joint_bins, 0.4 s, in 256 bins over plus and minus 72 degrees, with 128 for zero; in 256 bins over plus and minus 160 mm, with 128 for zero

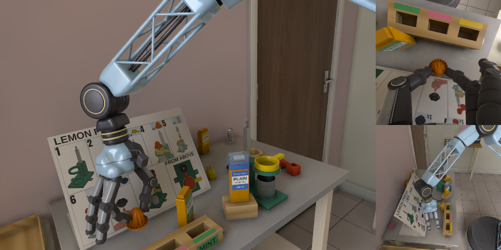R joints -12 53 38 90 -32 60 -60, 617 416 86, -15 -9 -98, -50 86 0, 29, tips 0 -27 176, 30 101 174, 0 25 178, -30 101 174. Torso joints 556. Base. Camera 80 383 456, 93 -21 -30, -24 -97 -8

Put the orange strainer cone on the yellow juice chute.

129 125 127 130 131 127 134 24 128 128 128 128 126 129 128 128 128 128 124 130 128 128 128 128
